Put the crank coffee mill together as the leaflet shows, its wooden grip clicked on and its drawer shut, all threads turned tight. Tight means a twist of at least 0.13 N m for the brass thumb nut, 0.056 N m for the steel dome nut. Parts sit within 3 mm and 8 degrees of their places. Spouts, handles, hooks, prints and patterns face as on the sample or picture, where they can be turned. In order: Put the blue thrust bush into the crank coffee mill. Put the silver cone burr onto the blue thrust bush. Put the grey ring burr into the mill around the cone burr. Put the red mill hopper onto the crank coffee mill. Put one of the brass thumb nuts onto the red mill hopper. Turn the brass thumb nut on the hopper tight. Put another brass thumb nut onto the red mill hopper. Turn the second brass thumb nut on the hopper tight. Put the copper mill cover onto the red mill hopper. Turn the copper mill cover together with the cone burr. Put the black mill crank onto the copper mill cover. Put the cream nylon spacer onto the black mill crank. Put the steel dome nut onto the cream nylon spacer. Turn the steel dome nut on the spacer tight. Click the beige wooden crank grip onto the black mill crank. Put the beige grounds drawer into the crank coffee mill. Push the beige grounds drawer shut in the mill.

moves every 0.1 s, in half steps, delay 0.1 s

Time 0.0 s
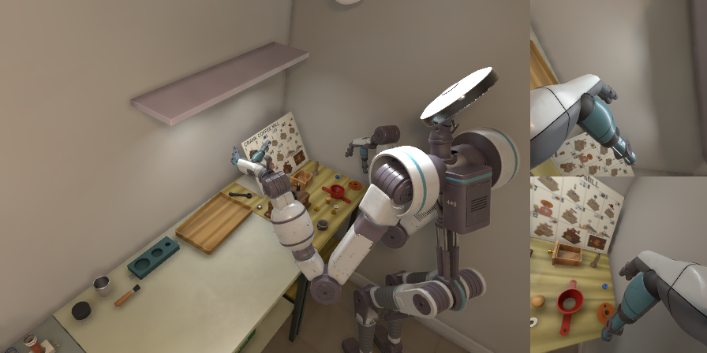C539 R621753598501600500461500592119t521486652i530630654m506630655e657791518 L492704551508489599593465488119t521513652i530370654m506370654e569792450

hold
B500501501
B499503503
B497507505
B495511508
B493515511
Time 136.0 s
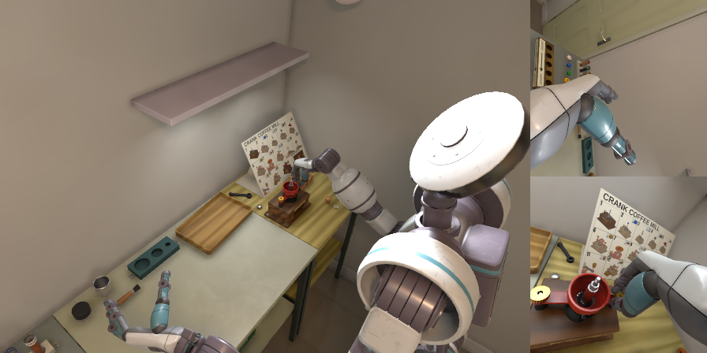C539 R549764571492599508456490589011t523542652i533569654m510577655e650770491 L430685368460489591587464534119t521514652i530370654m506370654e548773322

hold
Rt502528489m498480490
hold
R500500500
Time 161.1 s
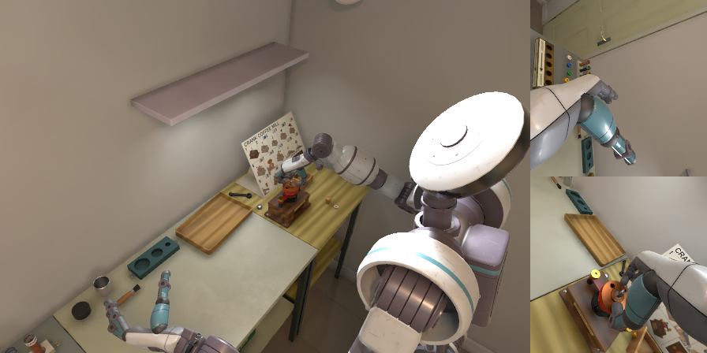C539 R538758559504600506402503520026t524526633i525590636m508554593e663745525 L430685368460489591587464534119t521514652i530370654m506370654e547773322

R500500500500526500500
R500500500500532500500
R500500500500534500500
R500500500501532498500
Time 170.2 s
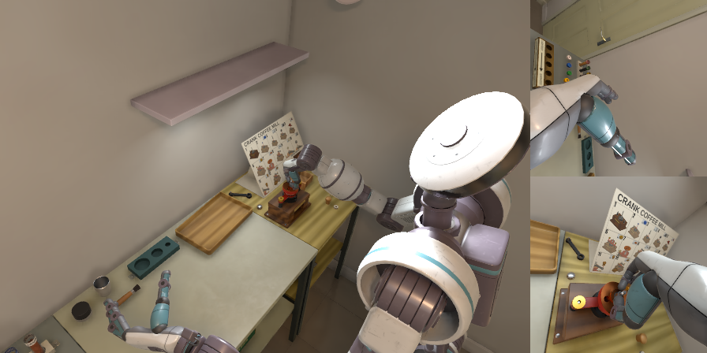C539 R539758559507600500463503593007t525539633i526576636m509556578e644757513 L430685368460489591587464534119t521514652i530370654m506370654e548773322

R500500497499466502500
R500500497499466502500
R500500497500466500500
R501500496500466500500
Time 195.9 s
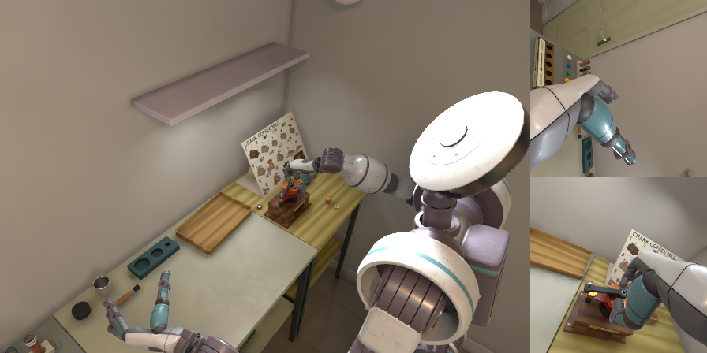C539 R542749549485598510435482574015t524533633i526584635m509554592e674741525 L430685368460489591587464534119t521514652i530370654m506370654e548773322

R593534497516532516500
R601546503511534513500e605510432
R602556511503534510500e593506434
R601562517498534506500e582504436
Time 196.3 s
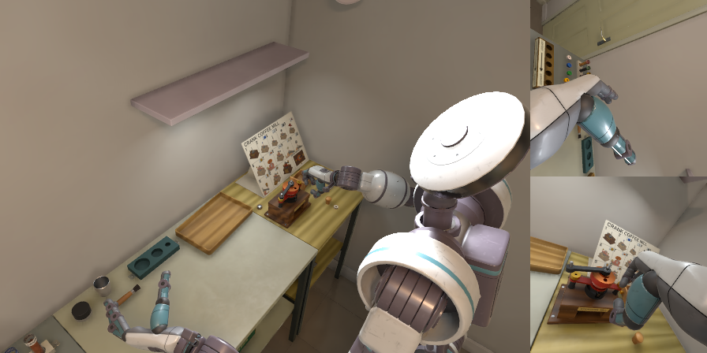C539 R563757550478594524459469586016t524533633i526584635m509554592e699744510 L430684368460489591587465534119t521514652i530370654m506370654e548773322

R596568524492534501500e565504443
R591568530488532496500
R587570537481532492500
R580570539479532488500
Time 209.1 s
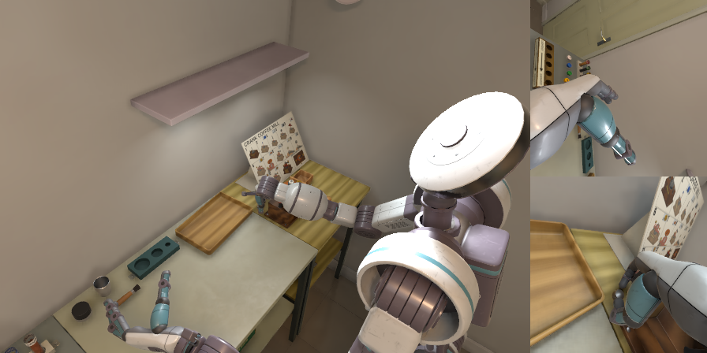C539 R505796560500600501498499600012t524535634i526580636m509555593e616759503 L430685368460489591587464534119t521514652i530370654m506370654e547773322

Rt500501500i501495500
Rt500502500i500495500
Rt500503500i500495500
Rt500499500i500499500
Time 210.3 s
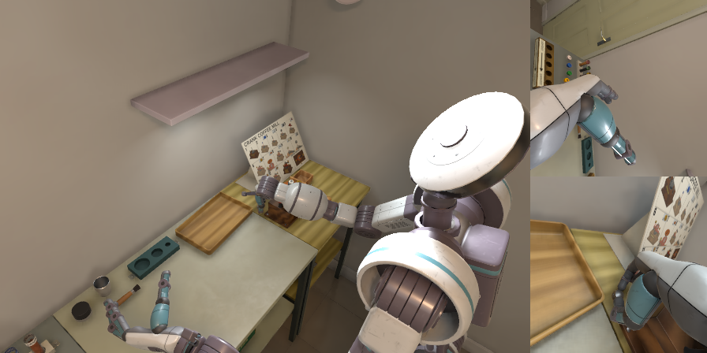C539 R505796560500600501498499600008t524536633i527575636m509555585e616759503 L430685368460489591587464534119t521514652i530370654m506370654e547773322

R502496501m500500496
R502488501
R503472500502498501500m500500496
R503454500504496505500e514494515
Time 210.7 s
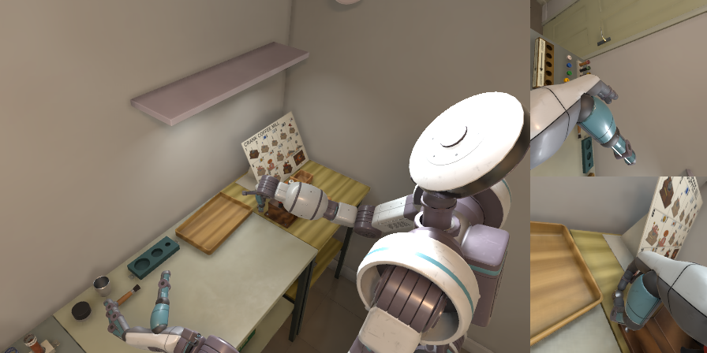C539 R505793560500600501498499600008t524536633i527575636m509555581e617759504 L430685368460489591587464534119t521514652i530370654m506370654e547773322

R509434501509492509500m500501498e529494521
R518416503515488513500e545496522
R529406504517486517500e561498524
R538402505519484518500e574496528
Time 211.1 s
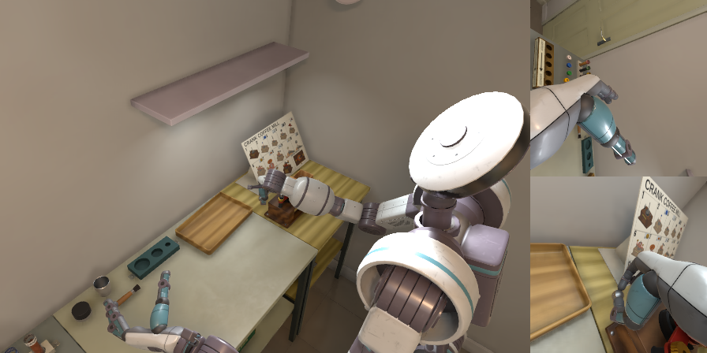C539 R508777561491599510491489599009t524536633i527575636m509556579e625758508 L430685368460489591587464534119t521514652i530370654m506370654e548773322

R547404506518480516500e583492532
R554408507518478513500e588486535
R564414503514478508500e588478538
R570418501508476499500e586468541
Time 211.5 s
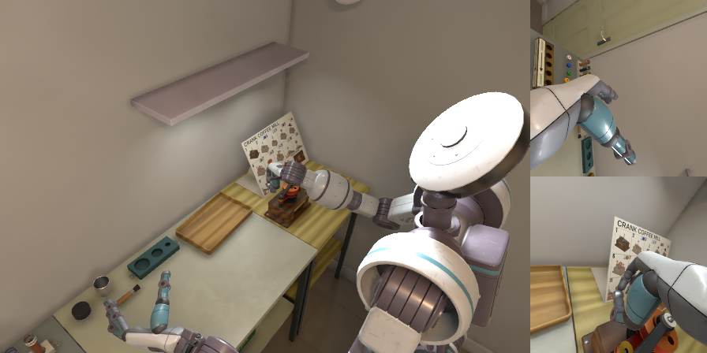C539 R518758563480596521478475594009t524536633i527575636m509556579e643755515 L430685368460489591587464534119t521514652i530370654m506370654e547773322

R570428498500474490500e574460545
R567442496492474484500e558454546
R557464492486474478500
R549478490483478476500
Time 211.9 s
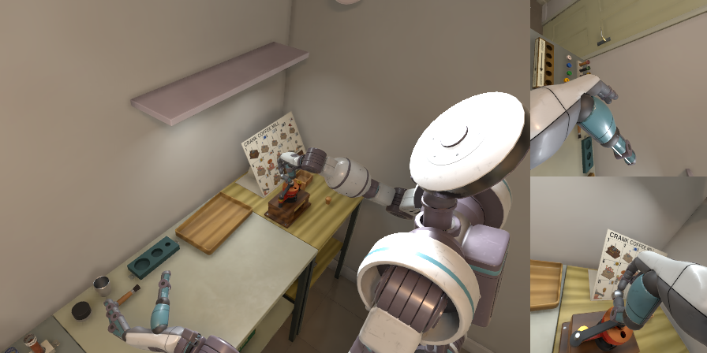C539 R532745561486598515459481589009t524536633i527574636m509556579e656747524 L430685368460489591587464534119t521514652i530370654m506370654e548773322

R536494491480482476500
R525504493481486482500
R515510496486490485500
R510508497491494491500
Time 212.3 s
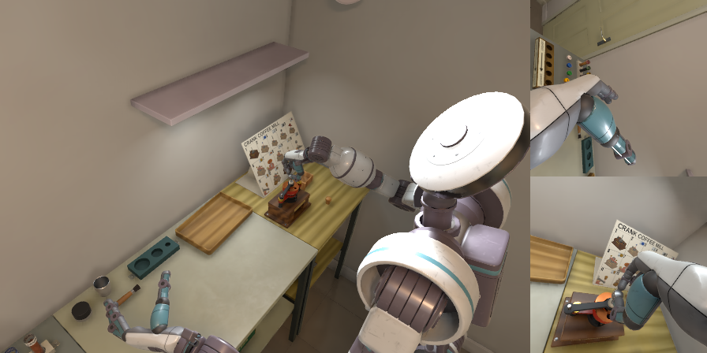C539 R539746559498600503448497585009t524536633i527574636m509556579e657743528 L430685368460489591587464534119t521514652i530370654m506370654e548773322

R506504499495496494500
R503502500
R500502500498500499500
hold
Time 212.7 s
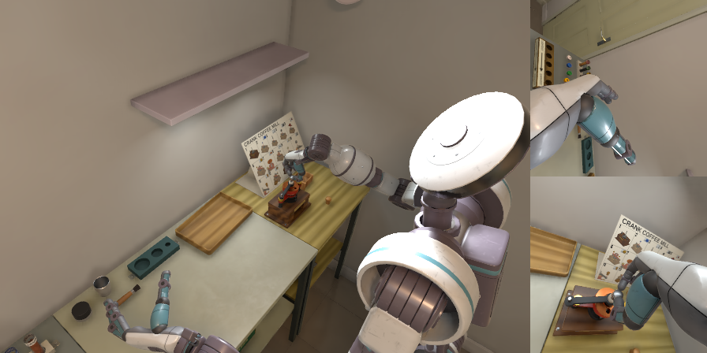C539 R539746558501600500447500585009t524536633i527574636m509556579e657742528 L430685368460489591587464534119t521514652i530370654m506370654e547773322

hold
hold
R499502502503500500500
R497504500
R496506499503500500500
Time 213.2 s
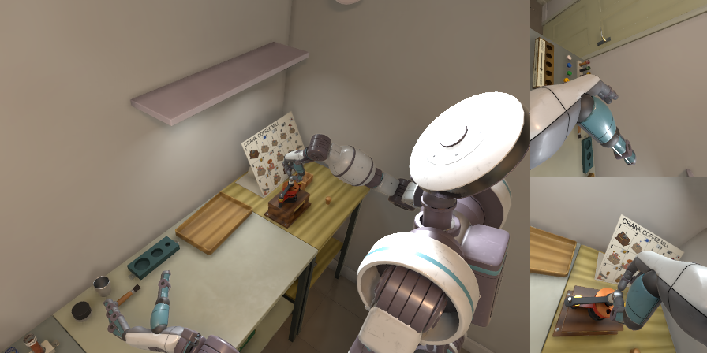C539 R539747559501600501447499585009t524536633i527574636m509556579e657742528 L430685368460489591587464534119t521514652i530370654m506370654e547773322

R497508498504500498500
hold
R500502500
hold
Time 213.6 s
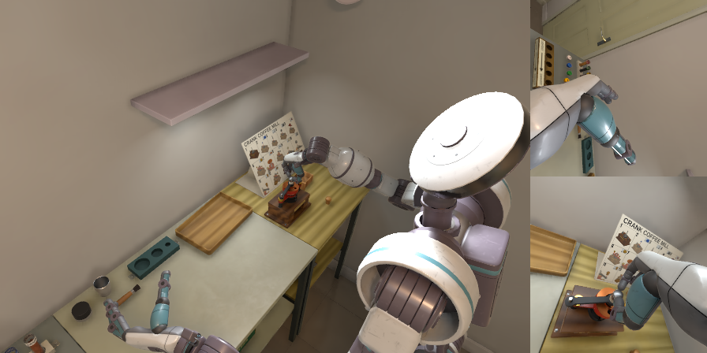C539 R539748559502600503447498585009t524536633i527574636m509556579e656742528 L430685368460489591587464534119t521514652i530370654m506370654e547773322

hold
R500502500
R500506500
R500510500
R500510500
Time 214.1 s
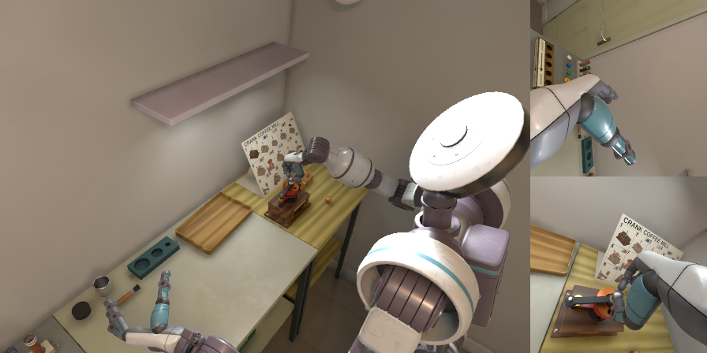C539 R539749559502600503447498585009t524536633i527574636m509556579e657742528 L430685368460489591587464534119t521514652i530370654m506370654e547773322

R500510500
R500500500
hold
hold
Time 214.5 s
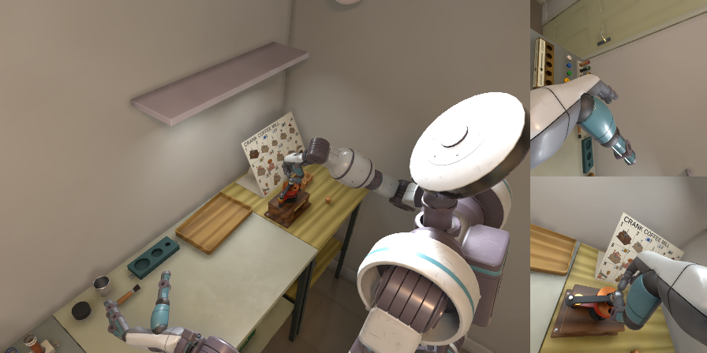C539 R539749559502600503447499585008t524537633i527575636m509556579e657743527 L430685368460489591587464534119t521514652i530370654m506370654e548773322

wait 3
Rt500505499i501494498
Rt501500506i499504508m500500501
Rt500483517i495525518m500499505
Rt497462520i495542518m500498509
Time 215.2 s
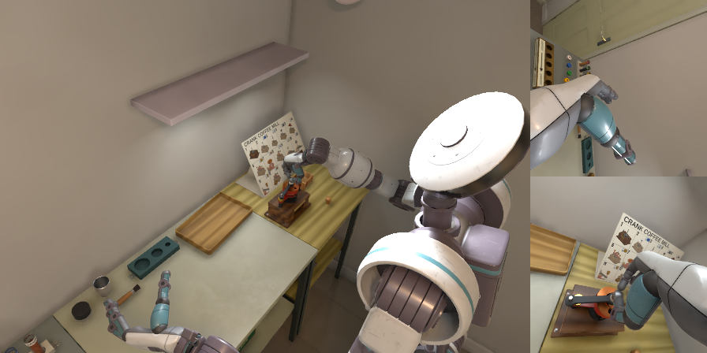C539 R539749559502600503447498585009t524537635i526576641m509556579e657742528 L430684368460489591587464534119t521514652i530370654m506370654e547773322

Rt493456516i496547508m500501509
Rt500466504i499528500m500500508
Rt500482498i500512498m500500506
Rt502491498i500505499
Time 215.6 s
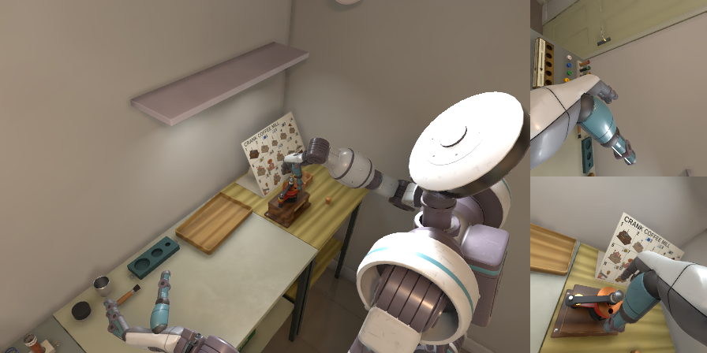C539 R539749559502600503447499585079t521492653i521626654m509555590e657743528 L430685368460489591587464534119t521514652i530370654m506370654e547773322

hold
R501500498
R504500491499500502500
R509498480
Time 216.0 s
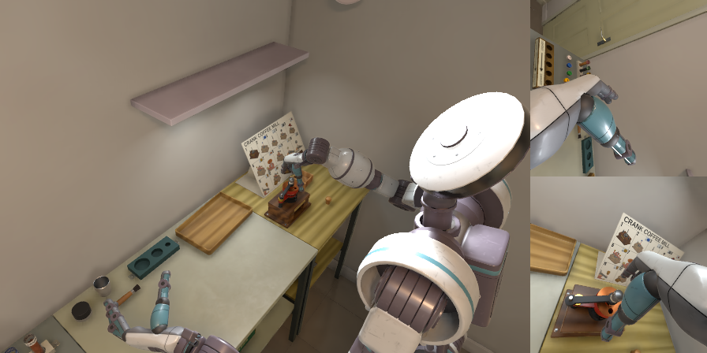C539 R539749558502600503447498585084t522486652i521627653m509554593e657743527 L430685368460489591587464534119t521514652i530370654m506370654e547773322

R518496464499500502500
R524496456496500502500
R521498461
R515498472
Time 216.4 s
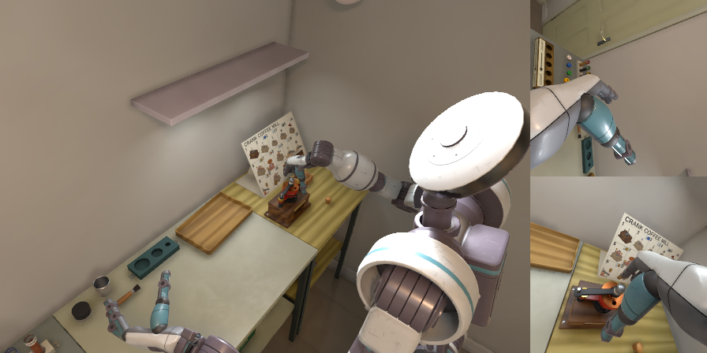C539 R543749551500600501447499585085t522486652i521627654m509554593e661745525 L430685368460489591587464534119t521514652i530370654m506370654e547773322

R511496481
R513498485
R522498493
R532500500i500501500
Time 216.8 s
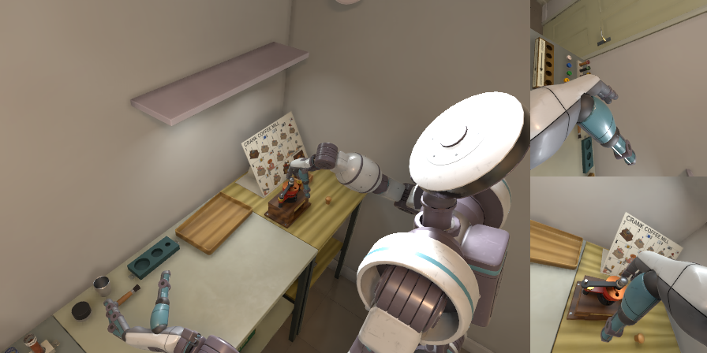C539 R545748547500600501447499585086t522486652i522630652m509554593e664745524 L430685368460489591587464534119t521514652i530370654m506370654e547773322

R536500498
R531502488i500497501
R516500477i500496501
R502502472i501496502
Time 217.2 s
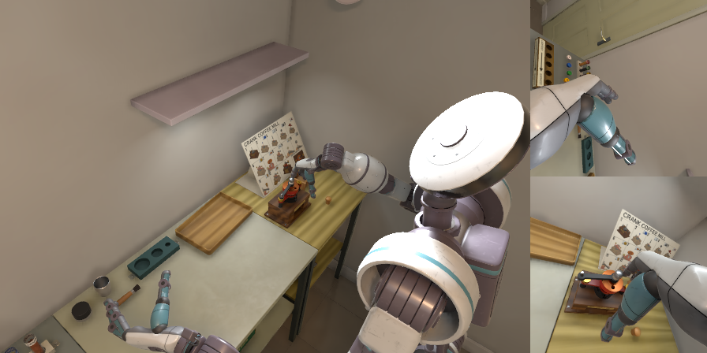C539 R552748546500600501447499585087t522486652i521632652m509554593e670744523 L431684368460489591587465534119t521514652i530370654m506370654e548773322

R488502469500500500500
R475502470i504496502
R464500475i505499501
R452502481i505501500
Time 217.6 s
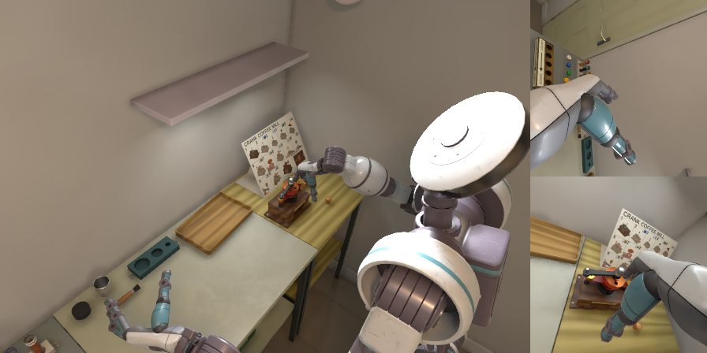C539 R551748541499600502451498587083t522486652i518623654m509554593e665747522 L431684369460489591587465534119t521514652i530370654m506370654e547773323

R452506495i505507499
R465502515i504507499
R484500526i501506498
R499500529i499503499e504488512
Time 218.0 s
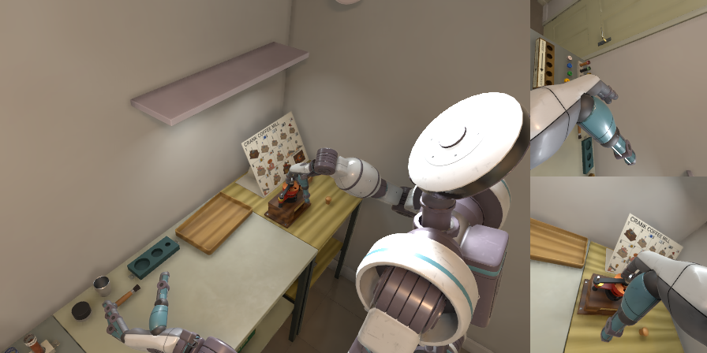C539 R542748541500600501448499585085t522486652i524628654m509554593e659747523 L430685368460489591587464534119t521514652i530370654m506370654e547773322

R512500528i498502499
R519498526i498503499
R529500521
R535502513i498499500
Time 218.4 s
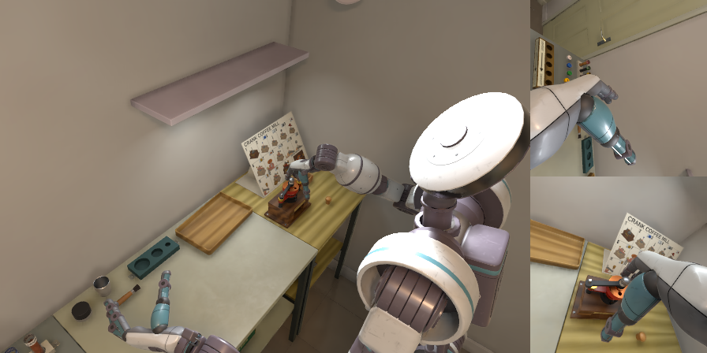C539 R545748546500600501447499585087t522486652i523632652m509554593e664745525 L430685368460489591587464534119t521514652i530370654m506370654e547773322

R534502500i498497501
R528502488
R516500477i500497501
R504500471
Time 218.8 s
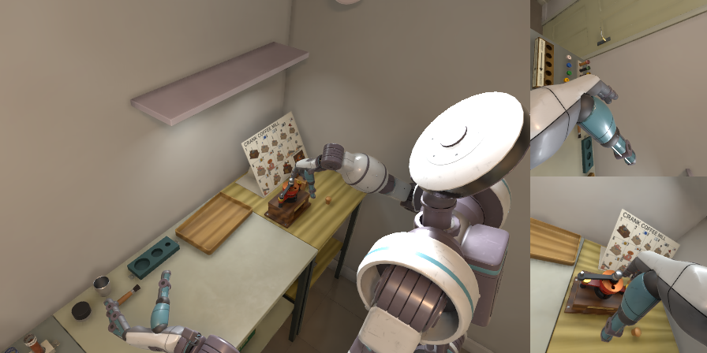C539 R551748546499600501447499585086t522486652i520631652m509554593e670744524 L431684368460489591587465534119t521514652i530370654m506370654e547773322

R489500467i501497501
R478500469i503499501
R464500475
R452502481
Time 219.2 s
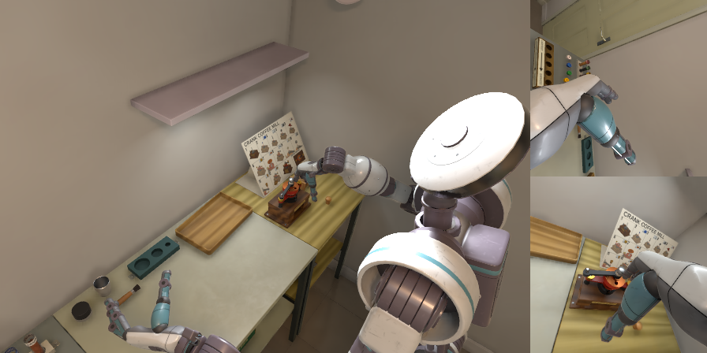C539 R551748542500600502450499586083t522486652i518625653m509554593e668746523 L431684368460489591587465534119t521514652i530370654m506370654e547773322

R452504498i505510498
R465502515i504512497
R484500526i502508497
R500500527i499502499
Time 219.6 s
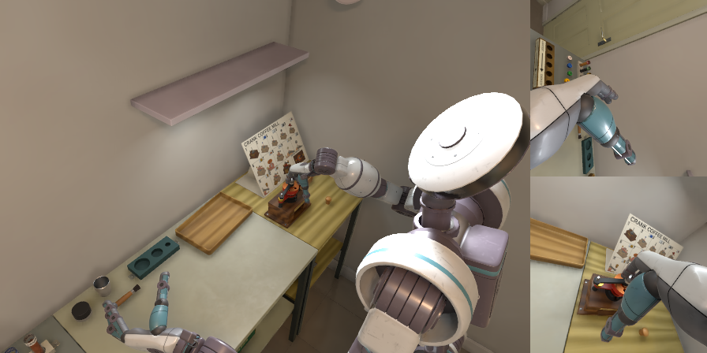C539 R542748541500600501448499585086t522486652i524630653m509554593e659747523 L430685368460489591587464534119t521514652i530370654m506370654e547773322

R512498528i498499500
R519500526
R528502520
R534502511i499498501
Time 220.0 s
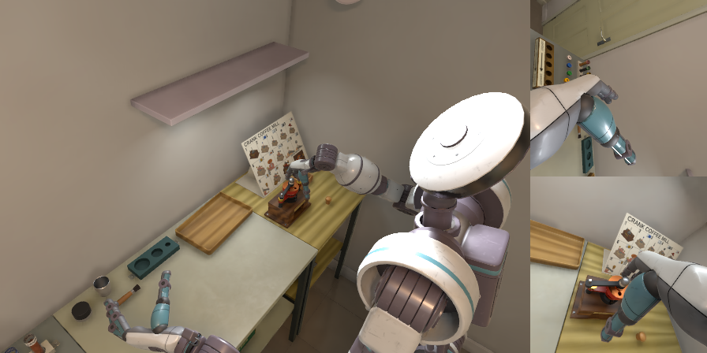C539 R544748546500600501447499585087t522486652i523631652m509554593e662746524 L430684368460489591587464534119t521514652i530370654m506370654e547773322

R534500500e539488501
R530500489i499495502
R518500478
R504502471i500496501
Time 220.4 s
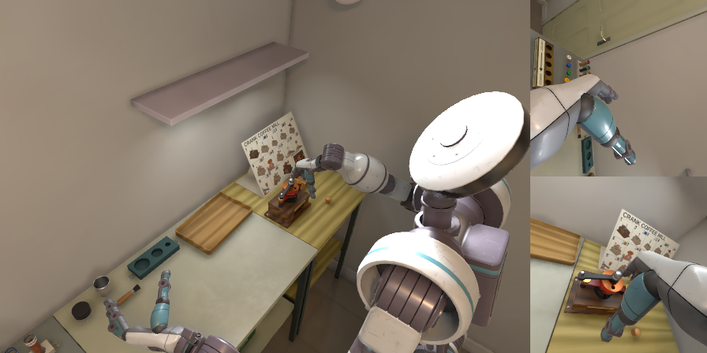C539 R551748547499600501447498585086t522486652i521631652m509554593e669744524 L430684368460489591587465534119t521514652i530370654m506370654e547773322

R488500469i501497501
R474500472
R463500476
R453502479
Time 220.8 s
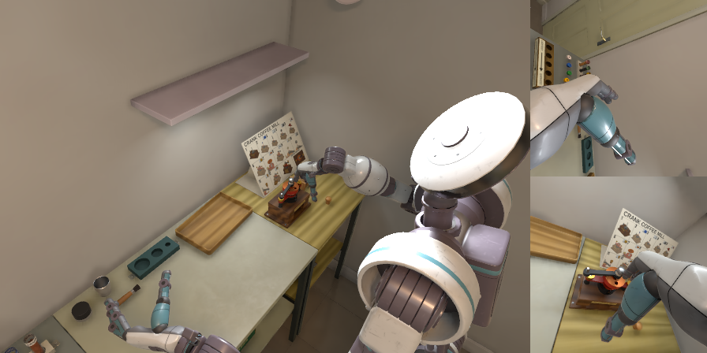C539 R551748541500600502450498587082t522486652i518622654m509554593e666746522 L431684369460489591587465534119t521514652i530370654m506370654e547773323

R453504496i505508499
R464502513i504510498
R483500524i502508498
R499500529i500503499
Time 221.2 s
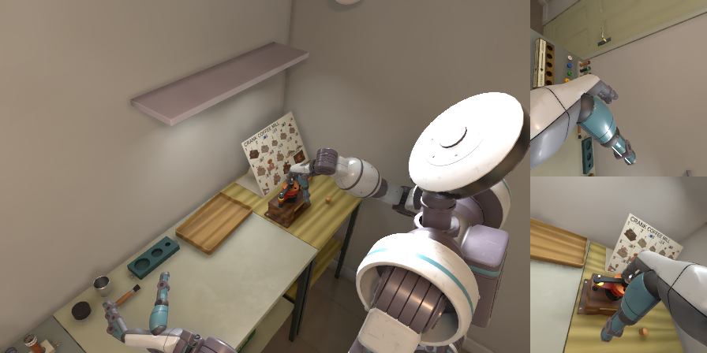C539 R543748540500600501448499585084t522486652i523627654m509554593e660747523 L430685368460489591587464534119t521514652i530370654m506370654e547773322

R512498528i498501499
R516498526
R513502516
Ri499498501
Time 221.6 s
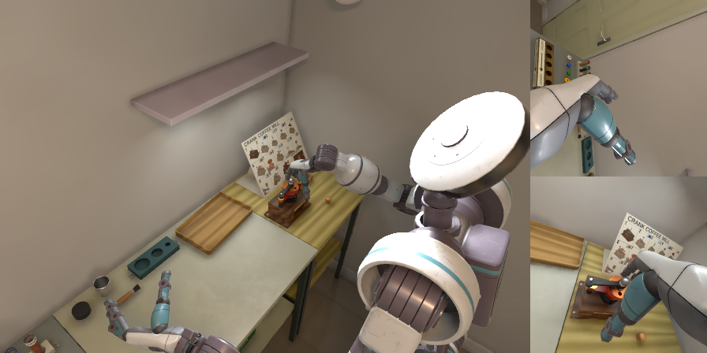C539 R545748546500600501447499585086t522486652i522631652m509554593e663745524 L430685368460489591587464534119t521514652i530370654m506370654e548773322

Ri499496501
Ri499497501
hold
R504500501i500497501
R509500501i500497501
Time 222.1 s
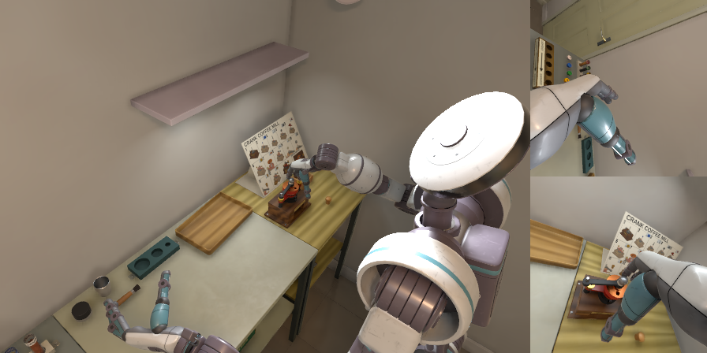C539 R545748547500600501447499585086t522486652i521630652m509554593e663745524 L430685368460489591587464534119t521514652i530370654m506370654e548773322

R513500502
R513500502
R514500500
R514500498i500495501
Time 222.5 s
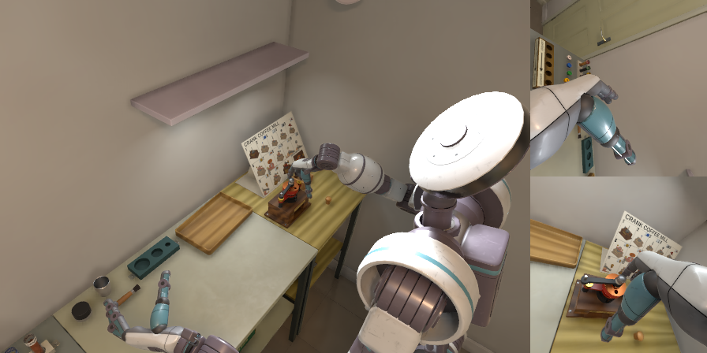C539 R547748547499600501447499585086t522486652i522631652m509554593e666745524 L430685368460489591587464534119t521514652i530370654m506370654e548773322

R513500495i500495501
R513500495i500493502
R513500492i501489504
R510500490i501487504
